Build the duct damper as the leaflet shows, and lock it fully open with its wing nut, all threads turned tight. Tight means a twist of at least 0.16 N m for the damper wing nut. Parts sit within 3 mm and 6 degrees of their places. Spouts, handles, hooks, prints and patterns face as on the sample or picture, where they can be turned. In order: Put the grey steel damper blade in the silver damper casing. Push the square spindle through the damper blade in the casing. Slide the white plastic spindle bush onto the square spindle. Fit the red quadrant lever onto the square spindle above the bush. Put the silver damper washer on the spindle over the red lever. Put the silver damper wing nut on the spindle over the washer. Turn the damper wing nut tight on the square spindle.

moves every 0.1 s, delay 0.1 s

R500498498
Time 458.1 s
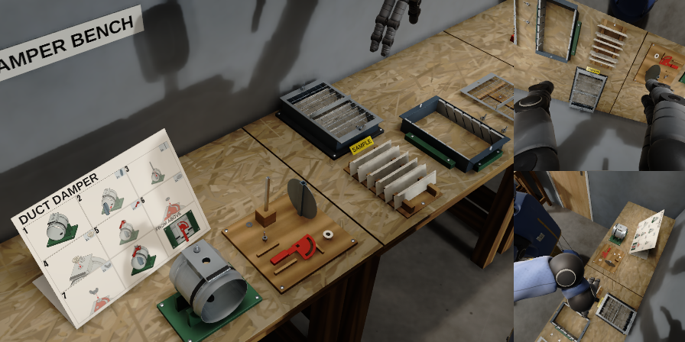C543 R586682578500600501439500421152t500408677i515590678m485590678e694594545

R500499498
hold
Re500501506
hold
Re500498507
Re500497508
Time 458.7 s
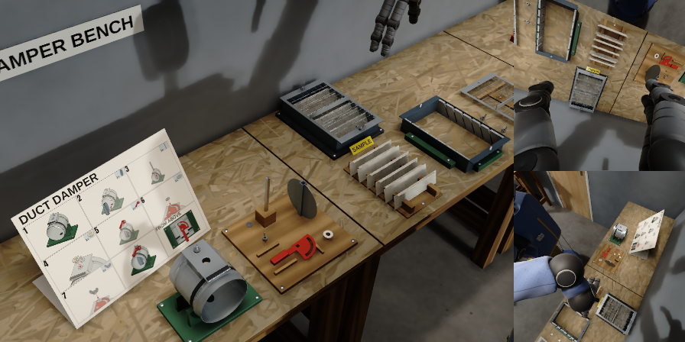C543 R586682578500600501439500421152t500408677i515590678m485590678e694594546

Re501494509
R501500498e501495509
Re501494510
Re500494510
Re500492511
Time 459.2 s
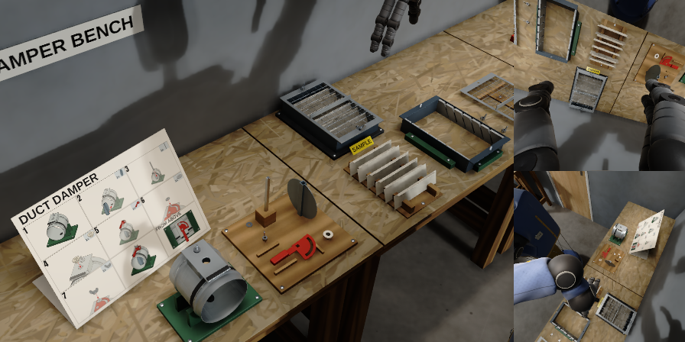C543 R586683578500600500439500421152t500408677i515590678m485590678e695590549

Re500492511
Re501491512
Re500491512
Re500490512
Re499490512
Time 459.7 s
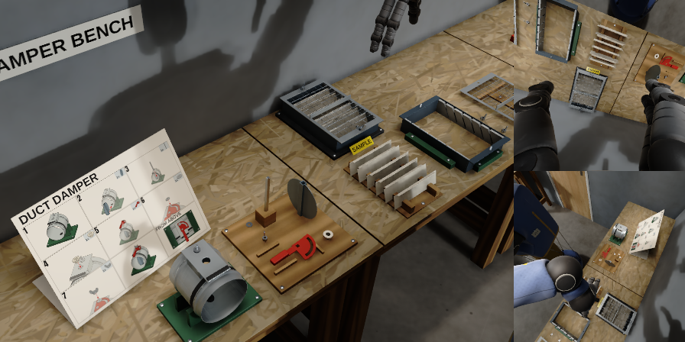C543 R586683578500600500439500420152t500408677i515590678m485590678e695585553

Re499490512
Re499490512
Re499490511
Re499490511
Re498490511
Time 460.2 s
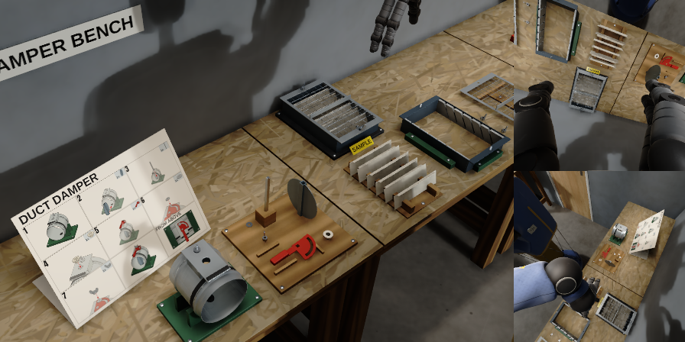C543 R586683578500600500439500421152t500408677i515590678m485590678e695578558

Re498490511
Re498490510
Re498490510
Re497490510
Re497490510
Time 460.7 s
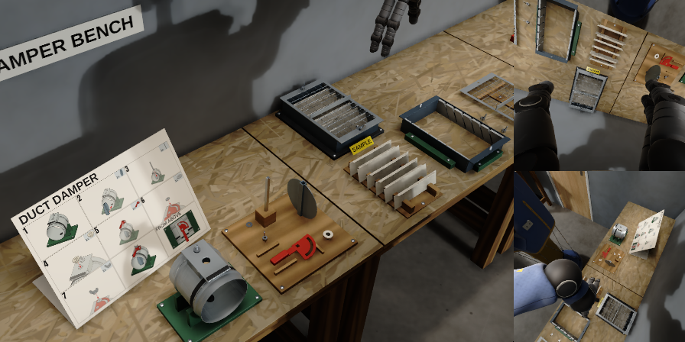C543 R586683578500600500439500421152t500408677i515590678m485590678e694571562

Re497490510
Re497490510
R501498498e497492509
Re498493507
Re498495506
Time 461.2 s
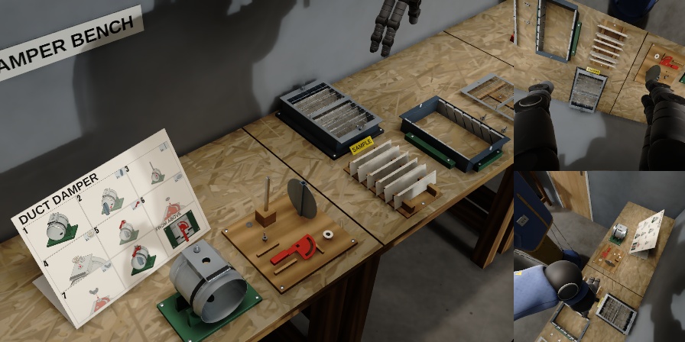C543 R586683578500600500439500421152t500408677i515590678m485590678e692565566

Re497495506
Re497496505
R500497498e498497505
Re498499504
hold
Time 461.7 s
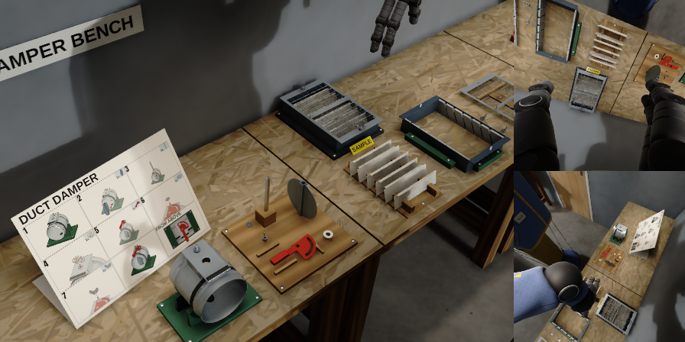C543 R586683578500600500439500421152t500408677i515590678m485590678e691561569

Re499500503
hold
hold
hold
hold
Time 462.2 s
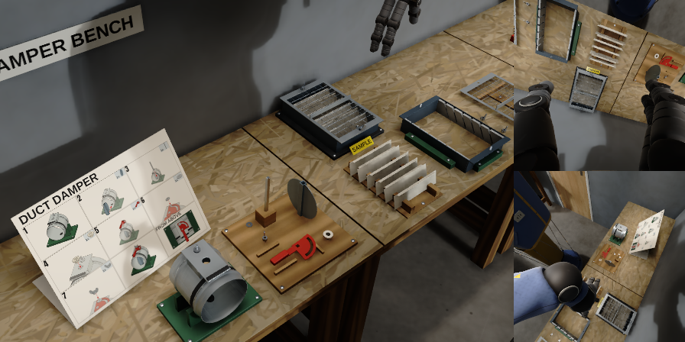C543 R586683578500600500439500421152t500408677i515590678m485590678e691560569

hold
B500502500
B501507500
B501514500
B502521500
B502527500
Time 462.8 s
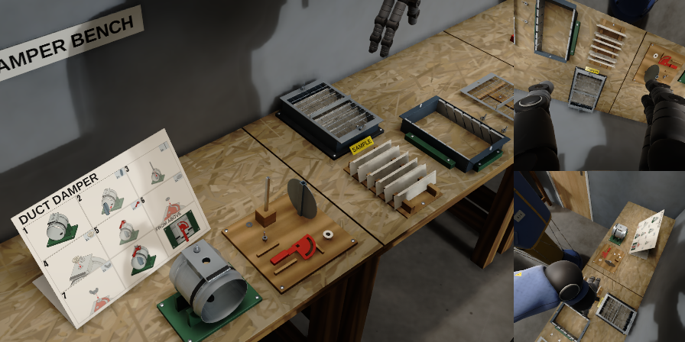C543 R585683577499600500439500421152t500408677i515590678m485590678e689560567

B503533499
B504539499
B505545500
B505551500
B505556500
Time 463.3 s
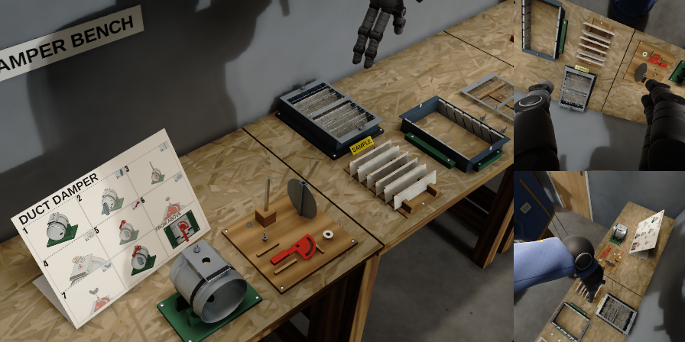C543 R572682563500600500439500421152t500408677i515590678m485590678e677560553

B505559500
B506564500
B506567499
B506571499
B506574499
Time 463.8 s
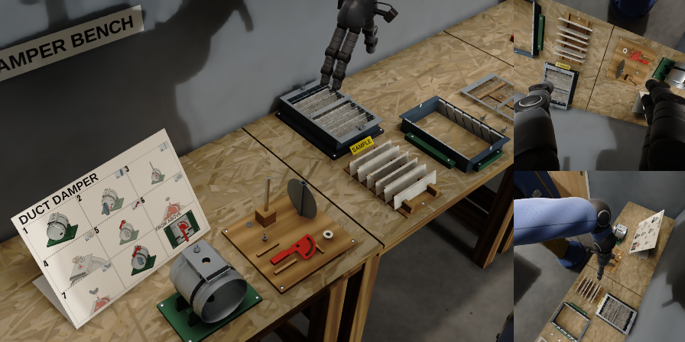C543 R551682539500600500439500421152t500408677i515590678m485590678e656560530

B507574500
B507574500
R501499499 B507575500
B507576499
B507575499
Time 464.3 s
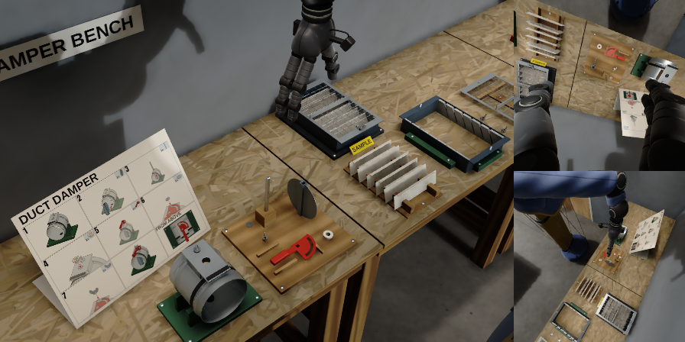C543 R525682511500600500439500421152t500408677i515590678m485590678e629560501

B507573500
B506571500
B506569499
B506565499
B506562500
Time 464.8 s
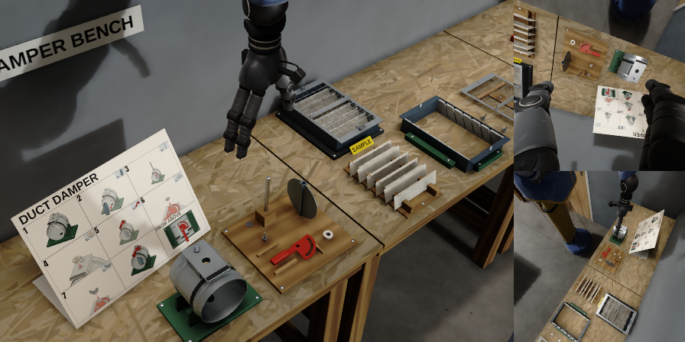C543 R499682483500600500439500421152t500408677i515590678m485590678e604560473

B505557500
B505553500
B505548500
B504542500
B503536499
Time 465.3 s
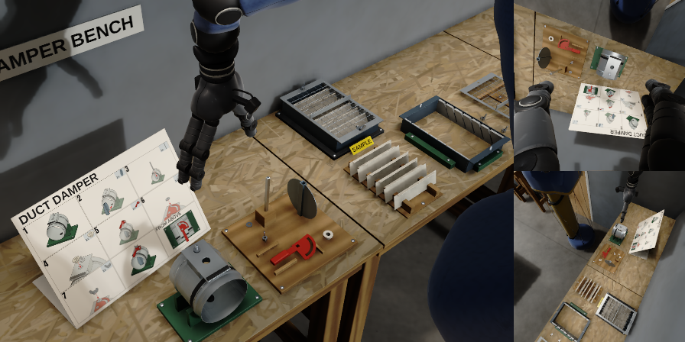C543 R479682461500600500439500421152t500408677i515590678m485590678e584560452

B503530499
B502523500
B501517500
B501510500
hold
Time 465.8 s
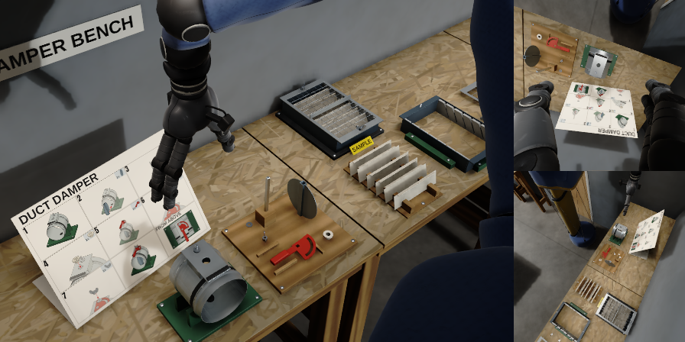C543 R469682451500600500439500421152t500408677i515590678m485590678e575560441

hold
hold
hold
hold
R505501495501500501500t500501500i500499500m500499500
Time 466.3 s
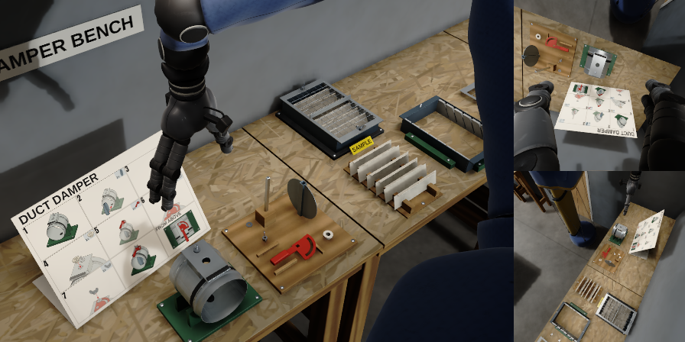C543 R469683451500600500439500421152t500408677i515590678m485590678e574560440

R513507495502501502500t500510500i500490500m500490500
R526515494504501504500t500512500i500488500m500488500
R537521493506502506500t500511500i500489500m500489500
R545526491508502508500t500508499i500490499m500490499
R548529490509502508500t500507500i500489500m500489500
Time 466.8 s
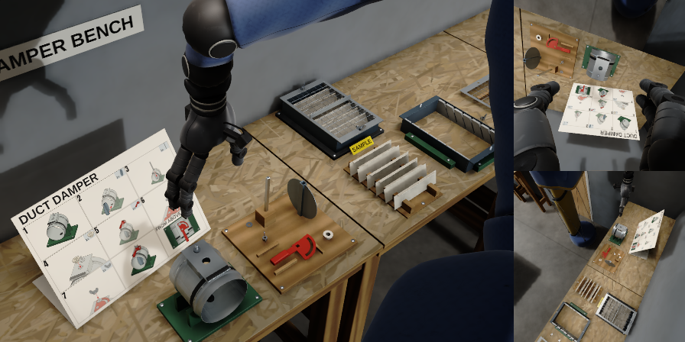C543 R478689449494600506437501422136t500420677i515578679m485578679e587564443

R548530489509502508500t500506500i500489500m500489500e563542511
R547531490508502508500t500506500i500489500m500489500
R543530494508502508500t500507500i500489500m500489500e562547504
R539529498508502508500t500507500i500489500m500489500e555535496
R534527501508502507500t500508500i500489500m500489500e548527493
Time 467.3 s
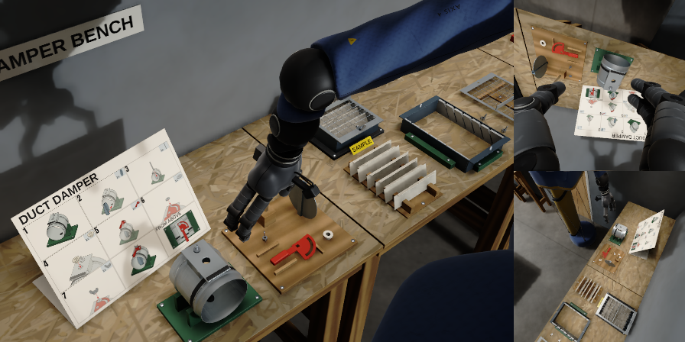C543 R502705446480596521434503425110t500430677i515562678m485562678e618585446

R527523503507502506500t500509500i500488500m500488500e541526493
R523520505506502506500t500509500i500488500m500488500e539530492
R521520506506502505500t500509500i500488500m500488500e543542493
R518518506505502505500t500509500i500488500m500488500e539545493
R514516506505501504500t500509500i500488500m500488500e532532492
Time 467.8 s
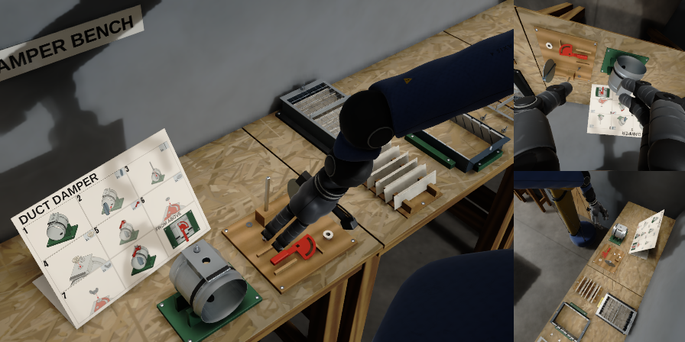C543 R517717449470589534431504428081t500442677i515545678m485545678e640599442

R511514508505501504500t500511500i500488500m500488500e524514490
R511515507504501504500t500511500i500487500m500487500e518502488
R511514507504501504500t500512500i500488500m500488500e514490487
R513518512506502505500t500512500i500494500m500494500e509478487
R515523519507502507500t500513500i500496500m500496500e509479487
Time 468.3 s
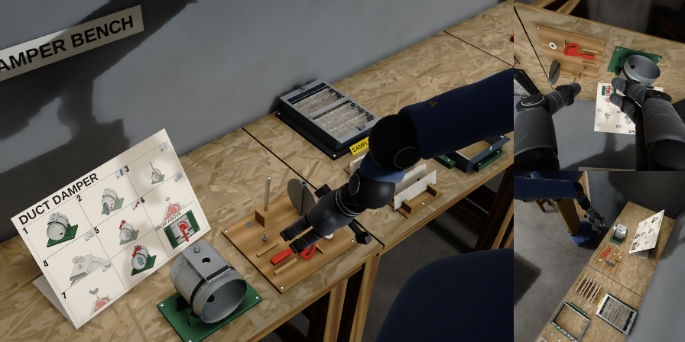C543 R524726454464584541429504429048t500458677i515528678m485528678e651605438

R518527524508502508500t500513500e512492489
R519529528509502509500t500503499i500496499m500496499e515506492
R518531530509502509500t500503500i500499500m500499500e510517498
R518533532509503510500t500503500
R518534533510503510500i500501500m500501500
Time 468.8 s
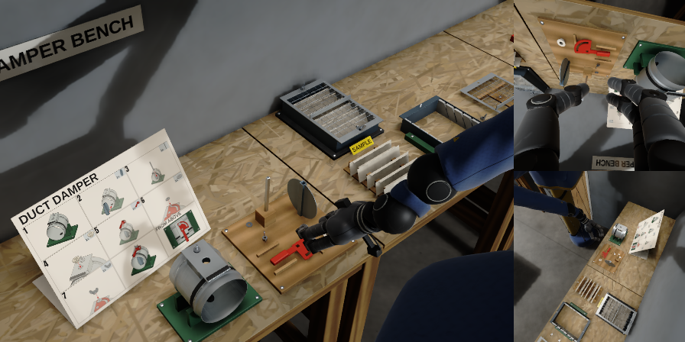C543 R532741467456572553426504433030t500470677i515523678m485523678e656605434

R519535535511503510500
R520535536511502510500
R519536536511502511500
R515535536511503510500
R507534536509503508500
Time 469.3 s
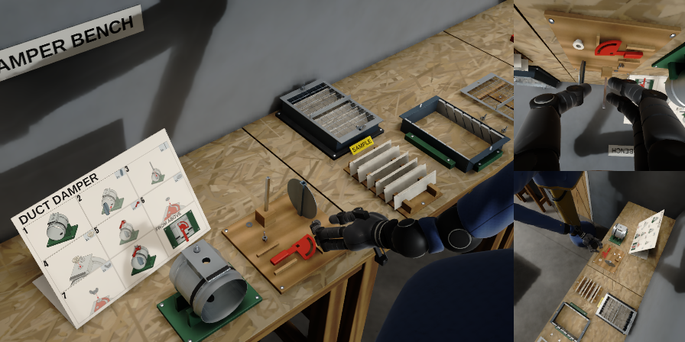C543 R542760487447554566422501437027t500474677i515523678m485523678e658626437

R498530536507502506500
R489524535505501504500
R482517531
R481509525
R485501517
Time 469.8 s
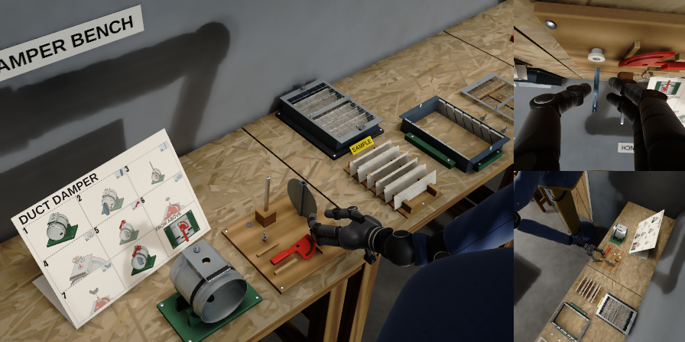C543 R541775506445542572421501439027t500475677i515524678m485524678e657651439

R492498509
hold
hold
R500498499
hold
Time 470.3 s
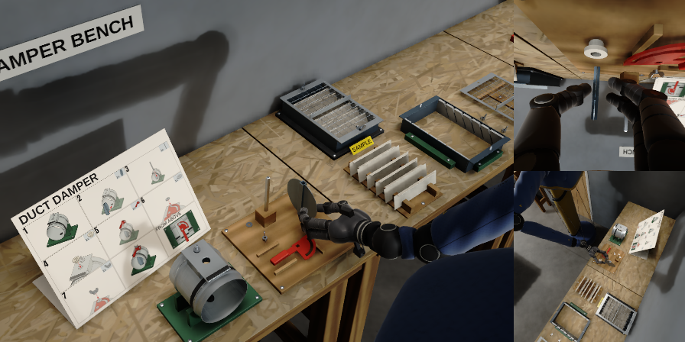C543 R537775511445542572421501439027t500475677i515524678m485524678e656655439

hold
R499497498
R499496497
hold
hold
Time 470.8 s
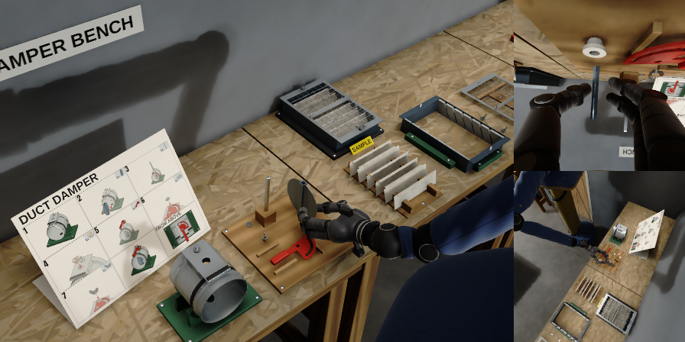C543 R536775511445542572421501439027t500475677i515524678m485524678e656655439

hold
R502498501t500506500i500495500m500495500
R503498502500500501500
R503498503t500506500i500495500m500495500
R503499502t500506500i500495500m500495500
R502498501t500506500i500495500m500495500
